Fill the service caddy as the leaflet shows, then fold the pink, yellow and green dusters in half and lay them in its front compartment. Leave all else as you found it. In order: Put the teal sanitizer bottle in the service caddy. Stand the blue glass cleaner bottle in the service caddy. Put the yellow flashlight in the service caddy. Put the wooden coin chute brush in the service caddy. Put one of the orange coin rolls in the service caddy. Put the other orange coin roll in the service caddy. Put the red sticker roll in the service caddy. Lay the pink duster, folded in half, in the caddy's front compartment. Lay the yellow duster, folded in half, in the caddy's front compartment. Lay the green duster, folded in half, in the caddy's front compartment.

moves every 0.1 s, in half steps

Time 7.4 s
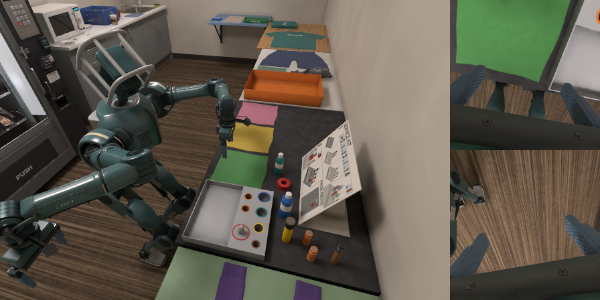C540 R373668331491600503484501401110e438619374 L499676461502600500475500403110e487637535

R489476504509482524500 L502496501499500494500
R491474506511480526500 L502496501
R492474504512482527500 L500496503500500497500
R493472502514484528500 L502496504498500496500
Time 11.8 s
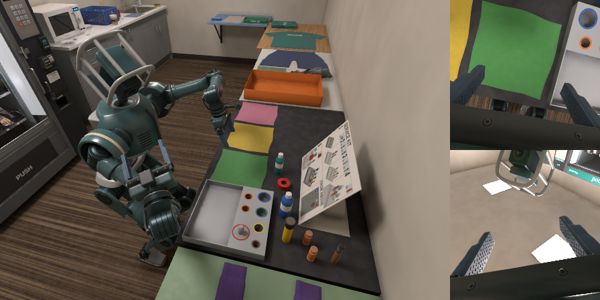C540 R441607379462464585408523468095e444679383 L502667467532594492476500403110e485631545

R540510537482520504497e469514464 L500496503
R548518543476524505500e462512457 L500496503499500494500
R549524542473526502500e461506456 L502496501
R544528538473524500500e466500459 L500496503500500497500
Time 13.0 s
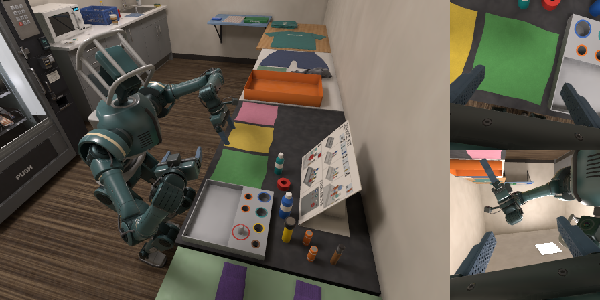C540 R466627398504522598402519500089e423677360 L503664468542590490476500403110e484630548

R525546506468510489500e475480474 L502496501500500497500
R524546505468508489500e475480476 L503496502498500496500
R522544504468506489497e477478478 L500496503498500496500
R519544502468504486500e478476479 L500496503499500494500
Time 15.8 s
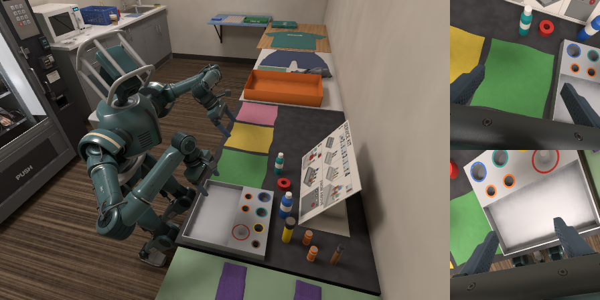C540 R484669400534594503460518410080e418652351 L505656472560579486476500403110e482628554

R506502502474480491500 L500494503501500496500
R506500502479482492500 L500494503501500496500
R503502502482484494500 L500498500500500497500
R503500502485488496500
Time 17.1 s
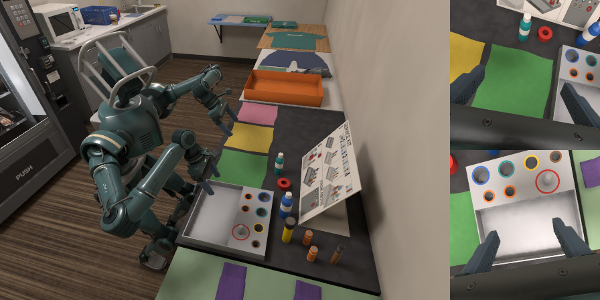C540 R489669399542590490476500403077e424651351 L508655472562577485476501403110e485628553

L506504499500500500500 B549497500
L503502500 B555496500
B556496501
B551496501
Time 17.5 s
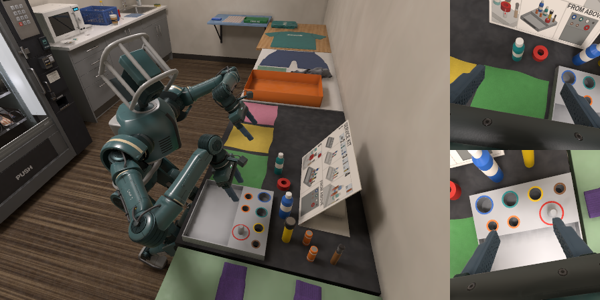C540 R512669392541591490476500403077e446651343 L531655464562577485477501403110e507628546

B542496500
L497498500 B530497500
B514499500
hold
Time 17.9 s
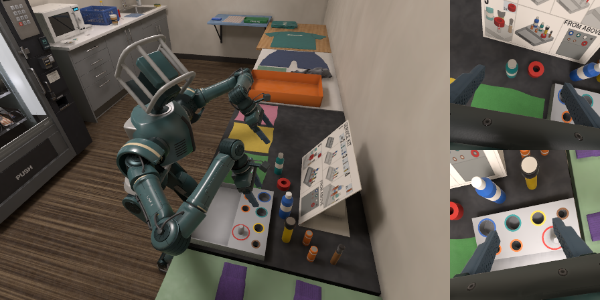C540 R525670387541591490476500403077e460651339 L545656459562577485477501403110e520628541

hold
hold
hold
hold
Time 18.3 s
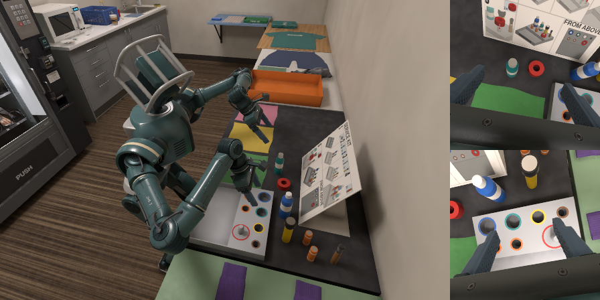C540 R524669388541590490476500403077e459651339 L543655460562577485477501403110e520628541

hold
R504500508 L500502510499496502500
R507502518500498500500 L500504520498492503497
R510502527500496500500 L500504530495486506500
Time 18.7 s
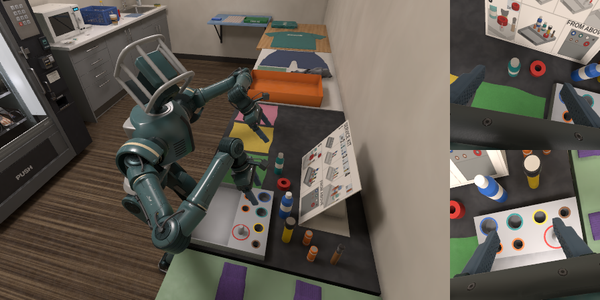C540 R525669389541590490477500403077e461651340 L543655461562577486479500402109e519628543

R511502536500496497497e520492510 L500506537496482509497
R513504542500494497500e525490516 L500508547496478509500
R516504549500492497500 L498510556494474511497
R519504552501494498500 L498510559492472511500
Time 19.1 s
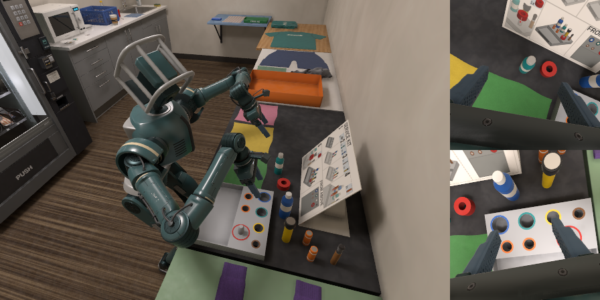C540 R528670398543590492481500402074e467650344 L543657472558581493496494400101e517630549

R518504553501494498500 L498510559492472511496
R518504553500494497500 L500510560493472512500
R518504553500494497497 L498510559492472514497
R519504552500492497500 L498510559493472512500
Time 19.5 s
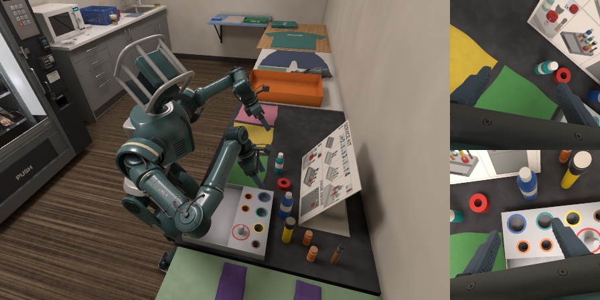C540 R532671409545589493485500401074e475649351 L543659484552585499515489402094e513633558

R519504552500492497500 L498510559493470512497
R516504552501494498500 L497510558493472512500
R518504553501494498500 L498510559493472512497
R518504553500492497500 L500508557493472512500
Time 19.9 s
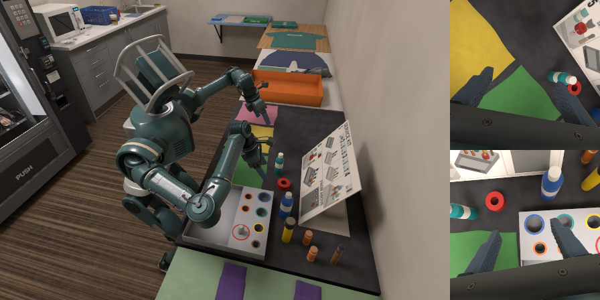C540 R536672422547588496491501400071e482649358 L543662498542591505540486409088e508636566

R518504553500492497497 L498508559493472512497
R519504552500494497500 L497510558492472511500
R519504552500494497500 L498510556492472511497
R516504552501492498500 L498510556493472512500
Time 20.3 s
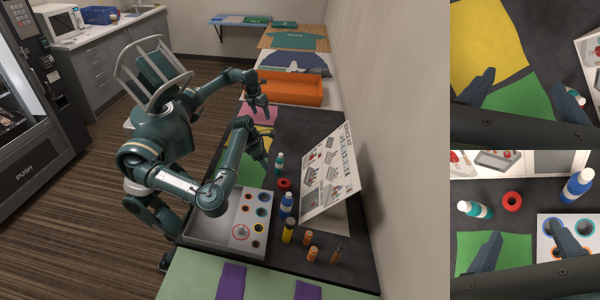C540 R540673433549587498496500400068e488648367 L543664511532594507560485421082e502639574

R517506550501492498500 L497508558493472512497
R520508550500494497500 L496508555493472512500
R520512550500494497497 L498510556493472512496
R521518548 L498510556493472512500
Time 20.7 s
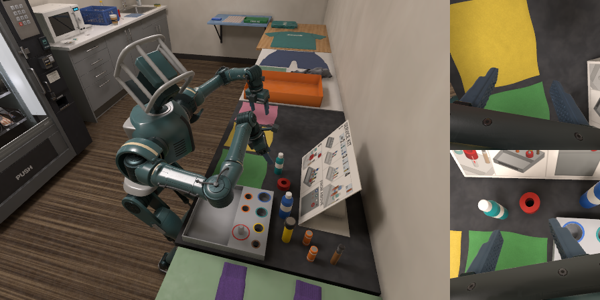C540 R545675444550587501502500400065e492648376 L542666523521598507576488437075e495642580

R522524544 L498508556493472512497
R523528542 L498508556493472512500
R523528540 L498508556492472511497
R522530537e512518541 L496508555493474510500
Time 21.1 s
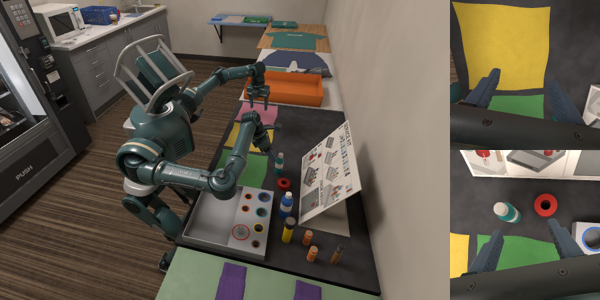C540 R550680454550587501502500400065e495650385 L542668536510599505589493455069e489644584

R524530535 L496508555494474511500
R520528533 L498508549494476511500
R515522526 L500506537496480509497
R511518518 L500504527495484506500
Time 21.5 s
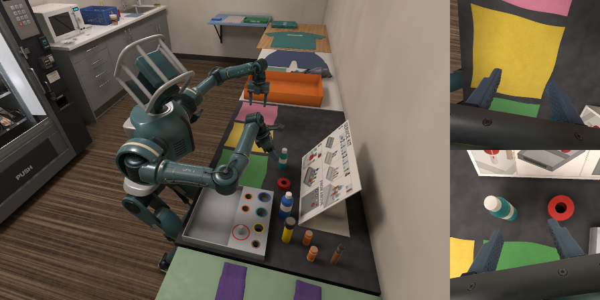C540 R554686461550587501502500400065e497653392 L542669546502600501596498472066e485645586

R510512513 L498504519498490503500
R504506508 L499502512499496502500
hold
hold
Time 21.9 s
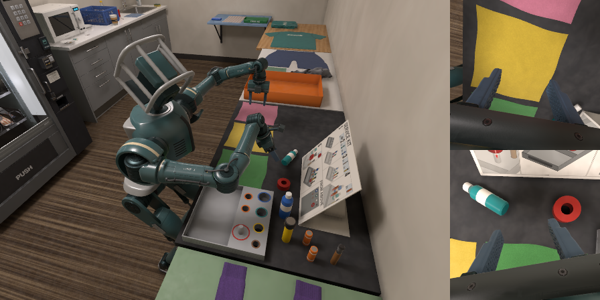C540 R555688463550586501502500400065e498653394 L542670549500600500597500476066e484646587

hold
R497494498 L502500497502496501500
R494488495500500503500 L502502494502492501500
R492484491500502503500 L504502491500490503500
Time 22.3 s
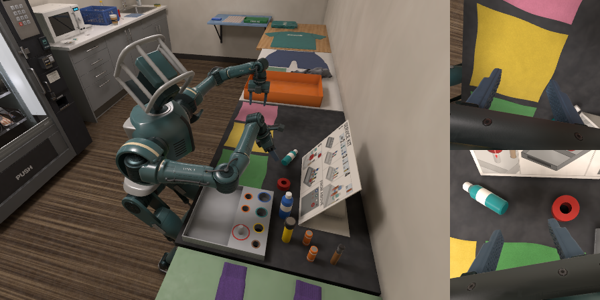C540 R555687462549587501502500400065e497653393 L542670549500600500598500479066e484645587

R488480489 L506502489502486504500
R482474487500504503500 L507504488502482504500e510490493
R479468484499504504500 L508504486502478504500e513492492
R477462480499504504500 L509502484504474505500e522494487
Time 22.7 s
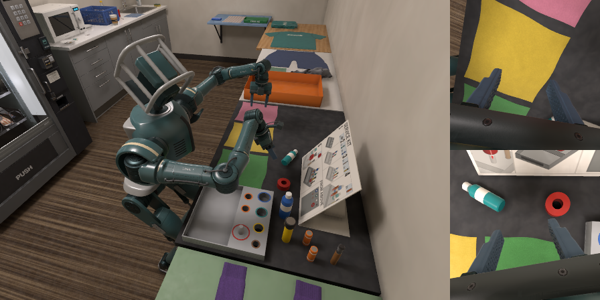C540 R551681459548588500499500400065e497650391 L543670546497600501600503492066e488644585

R474458478501504506503 L512506481505470506500
R472458477501506506500 L513506480504470505500
R474460475498506506500 L513506480502470507500
R474462468498504506500 L511506478502470507500
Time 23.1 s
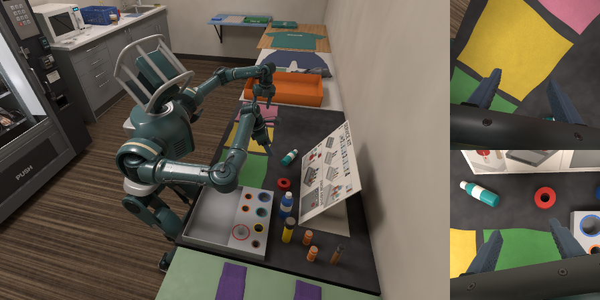C540 R546673455545589498496500400068e496645387 L545672542492600503599508512066e493643581

R474470461499504504500e488470466 L511506478504470505500
R478476453500504503500e484474455 L511504478504470505500
R482484451502504501500e480476453 L511504478502470507500
R484492448e477478450 L513506480504470508500
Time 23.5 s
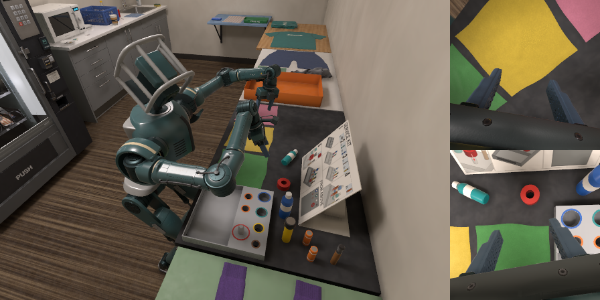C540 R540667445543590497493500400068e493640378 L548673537486599502592513538066e498643577

R486498445499502502500e476484449 L513506480505470506500e519486482
R488498446499502502500 L511504478504470505500e514480485
R488500446500502500500 L511504478502470504500e514482485
R486500445500502500500 L512506477502470507500e516484482
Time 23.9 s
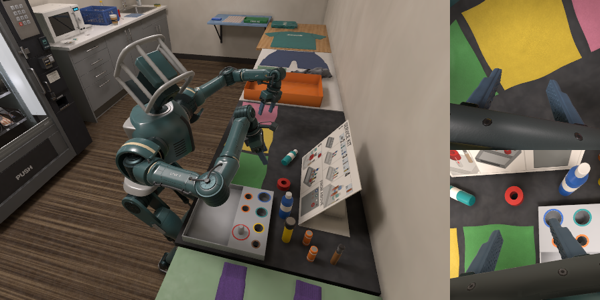C540 R537666433542591496491500400068e487638367 L551674532481598501580515558066e502639574

R488500443500504500500 L511506478502470507500e517480480
R488498446 L511504478504470505500e513480482
R488498446 L511504478504470505500e517488480
R488500446500502500500 L514506478502470507500e517496480
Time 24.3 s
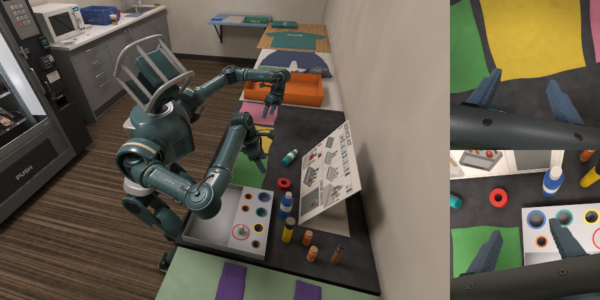C540 R534666420542591496490500401068e480640358 L553675527476597498563517576066e505636570

R488500446500504500500 L512506477502470507500e517496480
R488498446 L511506478504470505500
R486498445499502502500 L511504478504470505500
R488500443499502502500 L513506480502470507500
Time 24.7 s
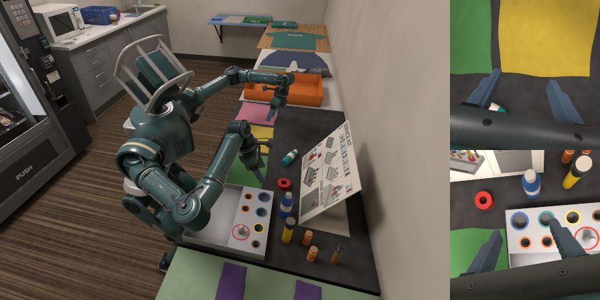C540 R532666410542591495488501401068e473641349 L556676523472596495546518587066e509635565

R488500449498502499500 L513506480502472507500
R493500470 L507502488503482502500
R497498490500502500500 L501500496
L500500500500500500500
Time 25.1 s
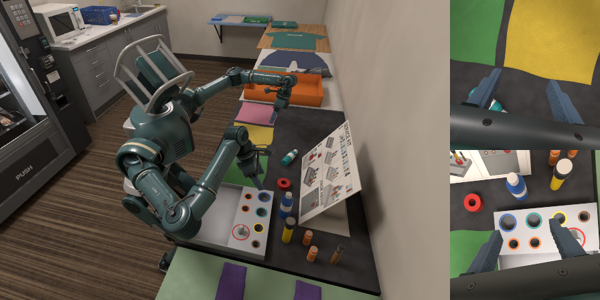C540 R530666401542590494487500401068e468642345 L558677519470595492530517594066e510635563

hold
hold
R495500476 L504502491500488503500
R489500454500502500500 L512504481504474505500
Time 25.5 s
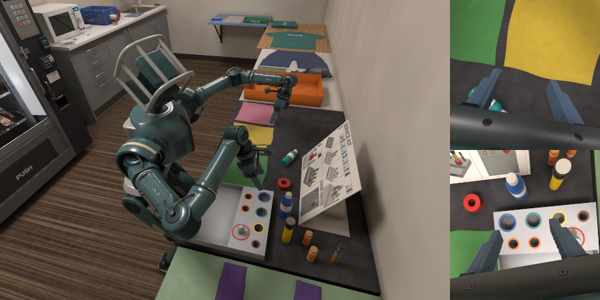C540 R529665399542591494486500401068e466642344 L558677519469595491526518595066e511635562

R488500443 L514506475505470506500
R489500444500502500500 L512506477502470507500
R488498446 L513506480502468507500
R486498445500502500500 L514504478504468505500
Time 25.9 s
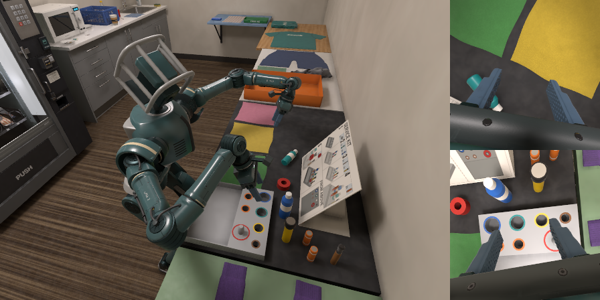C540 R526665387542591494485500401068e457644338 L561678514467593486502516599066e514636558

R486498445500504500500 L512504477504470505500
R488500446 L512506477502470507500
R488500446 L514506478502470507500
R486498445500502500500 L514506478504470505500
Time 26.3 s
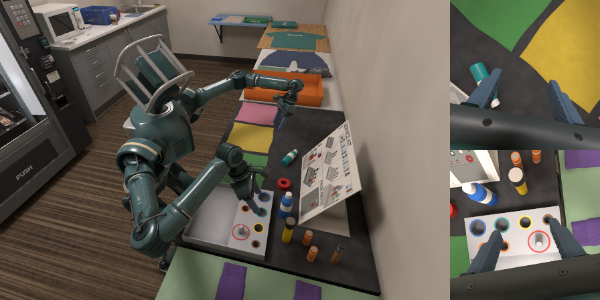C540 R523665375542591493483500401068e448645334 L564679508467592481479513597066e516636555

R488498443498504499500 L514504478504470505500
R489498444 L512504477504470508500
R488498446500502500500 L515506476504470508500
R488500446500502500500 L515506476504470505500
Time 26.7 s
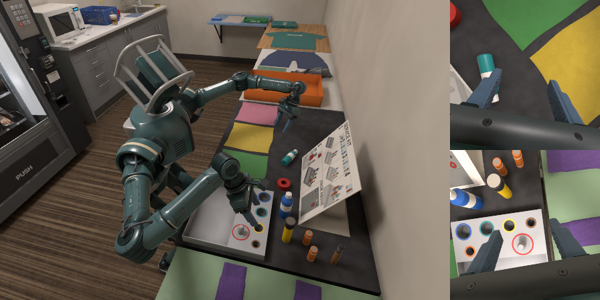C540 R520665363542591492481500402068e439646331 L567681503467591476456508590066e518637551

R488500446500504500500 L514506478504470505500
R486498445 L514506478502470507500
R486498445500502500500 L515506476502470507500
R488498446 L515508476504470505503
